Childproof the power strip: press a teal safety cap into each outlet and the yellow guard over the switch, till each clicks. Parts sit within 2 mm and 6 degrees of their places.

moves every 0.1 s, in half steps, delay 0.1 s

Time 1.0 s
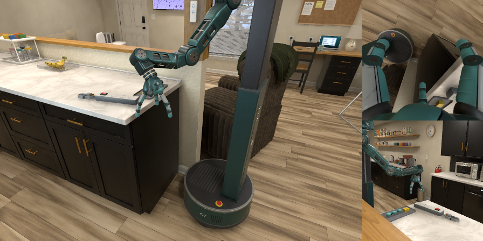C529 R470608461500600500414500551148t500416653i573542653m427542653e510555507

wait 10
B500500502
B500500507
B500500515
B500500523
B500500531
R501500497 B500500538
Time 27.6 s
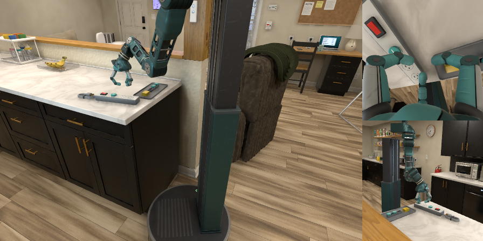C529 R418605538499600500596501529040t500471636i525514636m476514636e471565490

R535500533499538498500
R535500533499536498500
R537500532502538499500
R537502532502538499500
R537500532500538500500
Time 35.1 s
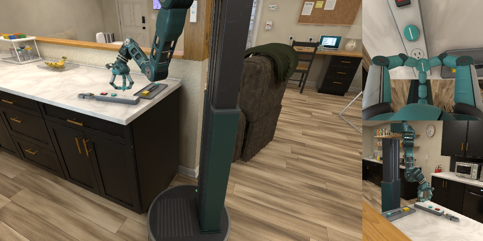C529 R418607523500600500581500559026t500479635i519511636m481511636e472568484

R496520493498498501500
R499512498
hold
hold
R500500500502500499500
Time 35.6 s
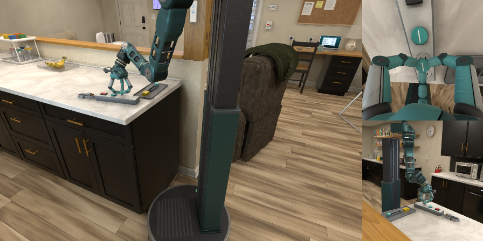C529 R417611521500600499579501562026t500479635i519511636m481511636e472569483

hold
hold
hold
R500502500498500501500
R500508500497500504500
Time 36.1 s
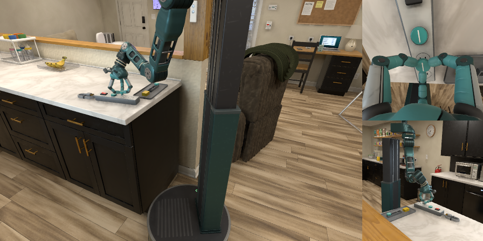C529 R417611521500600500579500562026t500479635i519511636m481511636e472569483

R500510500497498504500
R500510500
R498508501
R499506503
R502504503
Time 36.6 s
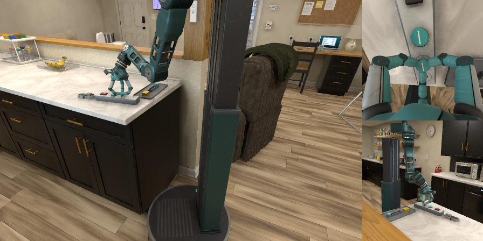C529 R416613521499600498578502563026t500479635i519511636m481511636e472569483

R501506502
R499510498
R499512498
R500510500
R500510500
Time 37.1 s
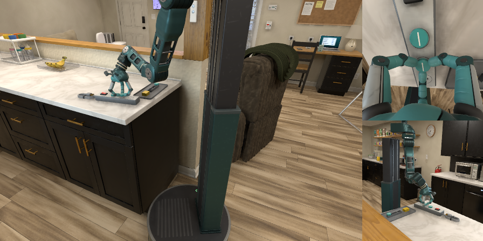C529 R416615521499600498578502563026t500479635i519511636m481511636e472569483

R502512499
R500512500
R500514500
R500518500
R500522500
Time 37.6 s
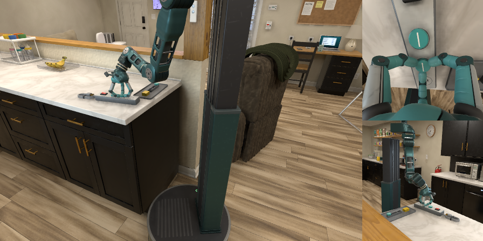C529 R416617521498600499578502563027t500479635i519511635m481511635e472569483

R500526500
R500530500
R500534500
R500538500
R500540500m524486481
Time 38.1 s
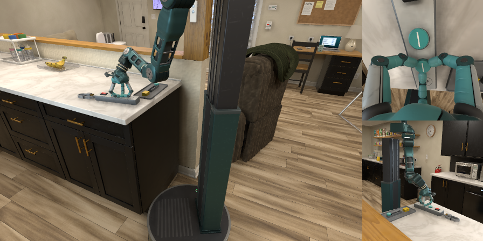C529 R416617521497600500578503563027t500479634i519511634m481511634e472569482

R494504506499500498500
hold
hold
hold
hold
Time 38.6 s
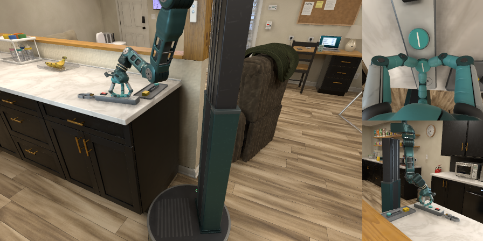C529 R416617521498600499578502563027t500479635i519511635m481511634e472569482

hold
R497504502t500509495i486492492m514492492
R498502501t500500501i499500500m501500500
R500498500t500499500i501500500m499500500
R501494497t500498500i501501500m499501500
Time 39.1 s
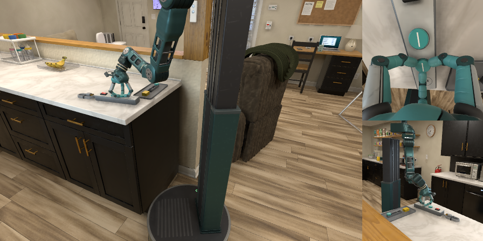C529 R416617521498600499578502563028t500479635i519511635m481511635e473569482

R502480499t500498500i502501500m498501500
R503464501500502500500t500497500i502501500m498501500
R512448516500512500500t500495500i504502500m496502500
R521446529500522500500t500495501m497502501
R530462541500532500500i502501501
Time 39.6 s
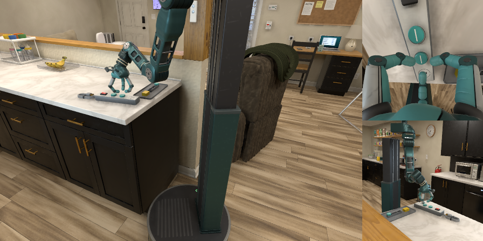C529 R418609523498600500581502558036t500474635i523513636m477513635e473569483

R531486542500536500500i501501501m498501501
R532498544500538500500
R531500542499538498500
R531502542499538498500
R529502543502538499500
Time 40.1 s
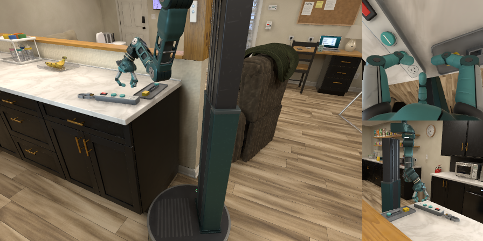C529 R426605534498600499596502529041t500471636i525514636m475514636e476569486

R531502542502538499500
R531500542500538500500
R531500542500538500500
R529500543502538499500
R529500543501536497500
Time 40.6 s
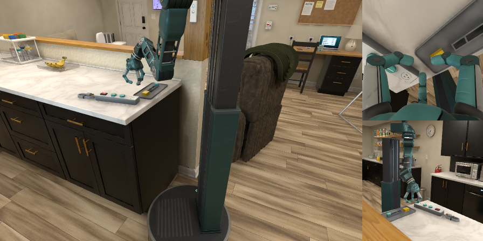C529 R434605545498600500600502495041t500471636i525514636m475514636e479569488

R529500543499536498500
R531500542500538500500
R531500542500538500500
R531498542502538499500
R529498543502538499500
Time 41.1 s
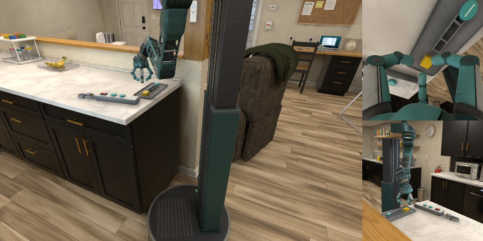C529 R442605557499600500592501462041t500471636i525514636m475514636e481568491

R529500543500538500500
R529500543500538500500
R531500542500538500500
R531500542499536498500
R531500542501536497500
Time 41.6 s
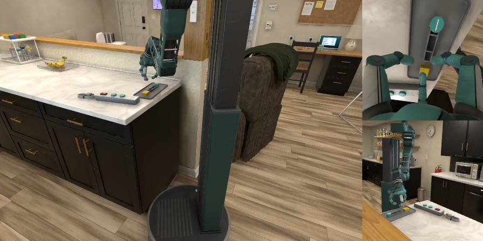C529 R449606568499600500574501433041t500471636i525514636m475514636e482566495

R529500543502538499500
R531504542500536500500
R528508542500532500500
R528522537500526500500
R522532531502518499500
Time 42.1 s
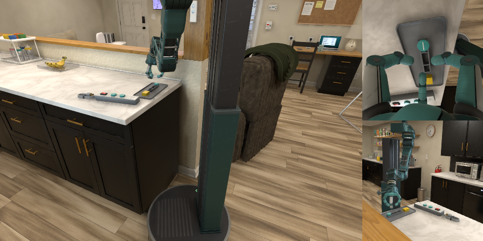C529 R457607579499600500550500413041t500471636i525514636m475514636e483562501

R515536519502510499500
R505528509
R501516502
R500506500500500500500
hold
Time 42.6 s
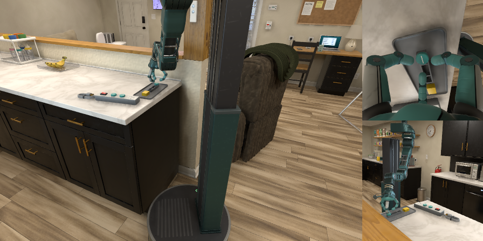C529 R459614583500600500544500410041t500471636i525514636m475514636e483561503

R500500500
hold
hold
R500514500
R500528500
R500532500
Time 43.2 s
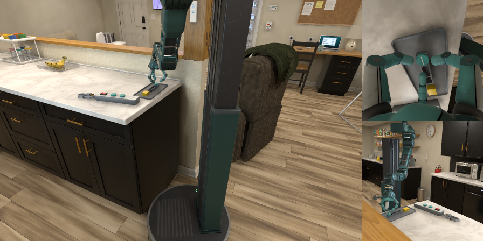C529 R459616583500600500544500410041t500471636i525514636m475514636e483561503

R500526500
R500514500
hold
R500500500
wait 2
Rt500504500i498499500m502499500
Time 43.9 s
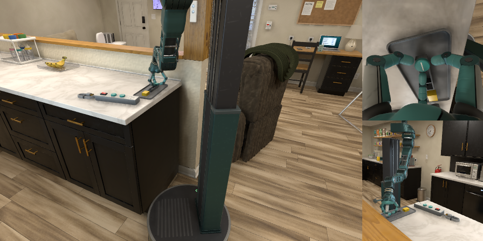C529 R459620583500600500544500410041t500471636i525514636m475514636e483561503

Rt500506500i496497500m504498500
hold
Rt500503500i496497500m504498500
Rt500502500i496497500m504498500
Rt500502500i496497500m504498500
Rt500499500i499499499m501500500
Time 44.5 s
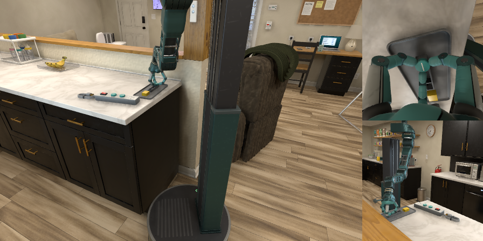C529 R459620583500600500544500410029t500477636i520511637m480512637e483561503

Rt500506495i490494492m510494493
Rt500514490i480489483m519489484
Rt500519487i475486478m525486478
R500496500
R500482500
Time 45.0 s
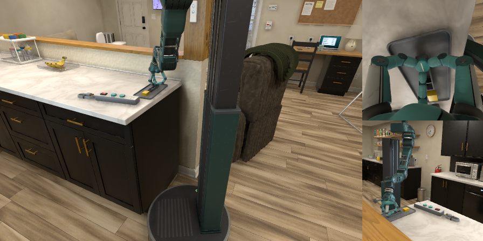C529 R459620583500600500544500410027t500479635i518511635m481511635e483561503

R499462498500498500500i476486479
R494442485500490500500
R486432471500482500500
R481446458500472500500
R477470451499464498500
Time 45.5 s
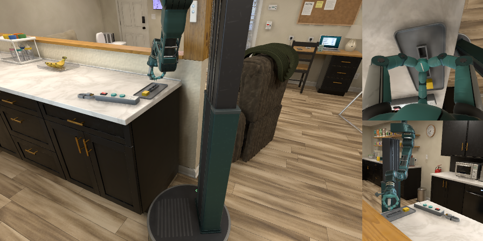C529 R458608579500600501552501414026t500479635i518511636m481511635e483562501

R476490449499460498500
R477498451498462501500
R478500453498462501500
R479500450500462500500
R477500451500460500500
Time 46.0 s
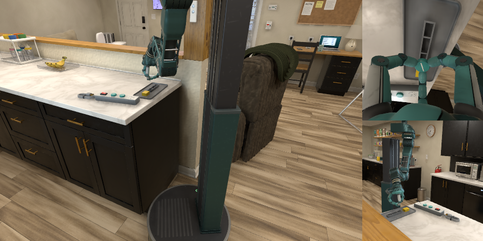C529 R452605566500600500578500437026t500479635i518511636m481511635e484566495

R477500451498460501500
R477500451497462499500
R479500450499462498500
R478500453500462500500
R478500453498462501500
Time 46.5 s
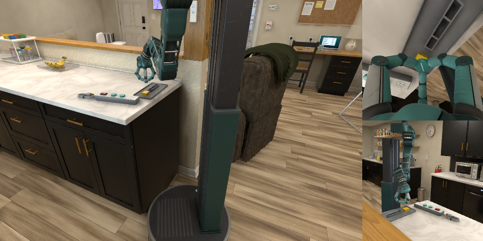C529 R446605553501600501595500468026t500479635i518511636m481511635e483569489

R477500451498462501500
R477500451498462501500
R479502450500462500500
R477500451500460500500
R477500451500460500500
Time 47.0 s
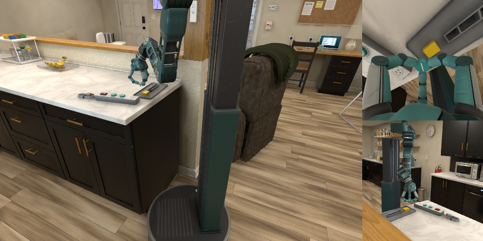C529 R440605541500600501600500502026t500479635i518511636m481511635e483571484

R477500451497462499500
R480500452497462499500
R478500453498462501500
R478500453500464500500
R478502453500468500500
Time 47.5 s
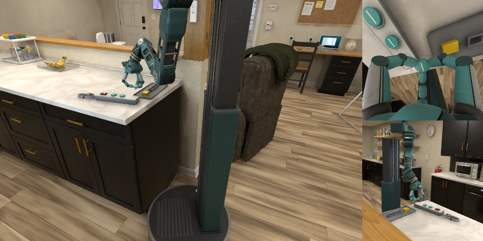C529 R435605528500600500593500537026t500479635i518511636m481511635e481572481

R478512453500472500500
R480522456498480501500
R488526470498488501500
R495526487
R498518497
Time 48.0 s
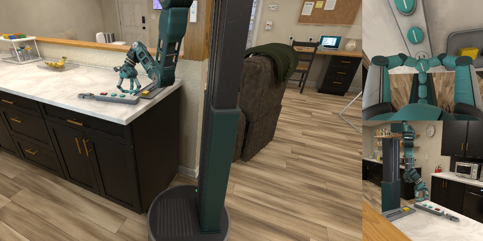C529 R430610518500600500584500554026t500479635i518511636m481511635e480573476

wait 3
R500500500
hold
hold
R500502500497500499500
R498506501494502501500
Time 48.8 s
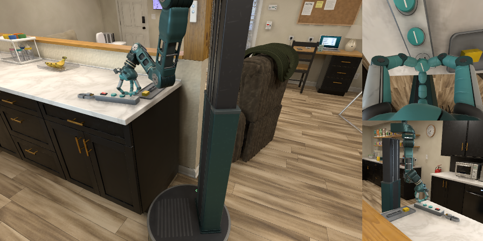C529 R430611518500600500585500553026t500479635i518511636m481511635e481573475

R498508501494502501500
R500510500
R501508502498500501500
R502506503
R500504504
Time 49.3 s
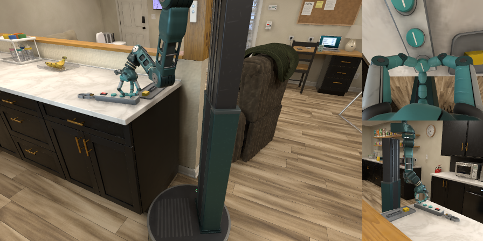C529 R430613518499600496585503553026t500479635i518511636m481511635e481573476

R500506500
R499510498
R500512500
R500512500
R500512500
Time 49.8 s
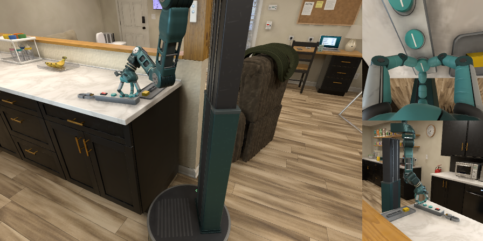C529 R430616518499600496585503553026t500479635i518510636m481511635e481573476

R500510500
R500510500i476485480m524485479
R500516500i476485480m524485479
R500520500i476485480m524485479
R500524500i476486479m524486480
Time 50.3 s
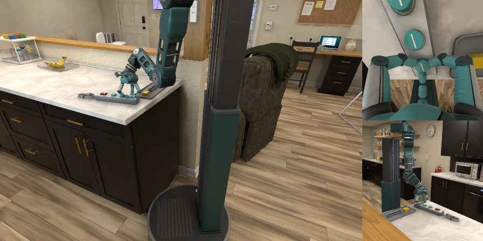C529 R430617518498600497585503553027t500479635i518511635m481511635e481573476

R500528500
R500530500
R500534500
R500538500
R496502505499500498500
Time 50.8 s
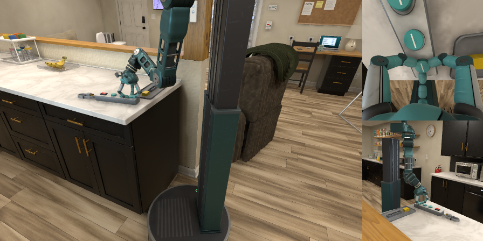C529 R430617518498600497585504553027t500478634i518511634m481511634e481573476

hold
hold
R495504503501500502500
hold
hold
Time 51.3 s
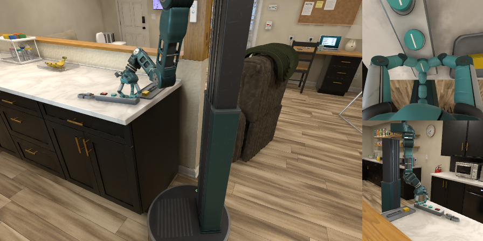C529 R430617518498600497585503553027t500479635i518511635m481511635e481573476

R497502504t500510494i485491490m515491491
Rt500501499i498499499m502499499
R499500503t500499500i501500500m499500500
R501496502t500498500i501501500m499501500
R501484502t500498500i502501500m499501500
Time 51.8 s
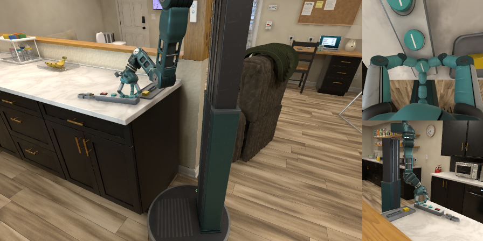C529 R430617518498600497585503553029t500477635i519511635m480512635e481573476

R499470503502500499500t500497500i502501500m498501500
R499454503t500495500i505503500m496502500
R500446504503500498500t500496501i505503501m496502501
R505452513503500498500t500497501
R513468523503500498500
